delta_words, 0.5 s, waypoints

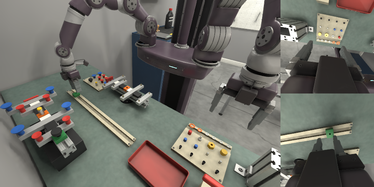R -357 434 599, 1 100 0, -76 1 65, 39. L 285 282 268, 0 100 -1, -75 1 66, 94. Base. Camera 501, 2 61 79, 100 -3 0

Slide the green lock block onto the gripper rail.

R left 13 down 4 away 2 tipleft 1 L right 0 tipaway 0
